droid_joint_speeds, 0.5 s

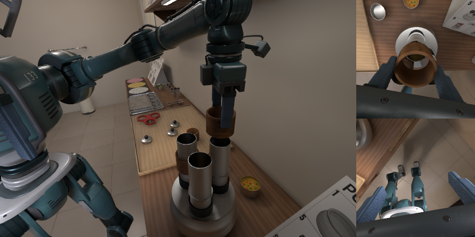R joints 129 47 -96 109 -57 103 -116, 369 -189 1244, 0 0 -100, 0 -100 0, 110. L joints 106 14 -90 50 99 -104 58, 588 129 1180, -1 1 -100, 37 -93 -2, 65. Torso joints 461. Base. Camera 613 -223 1364, -31 82 -48, 95 31 -8

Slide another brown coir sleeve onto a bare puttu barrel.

[0.00, 0.01, 0.00, 0.00, 0.00, 0.00, -0.01, 0.00, -0.02, -0.02, 0.00, -0.02, -0.01, 0.02, 0.02, 0.50, 0.000, 0.000, 0.000, 0.000]
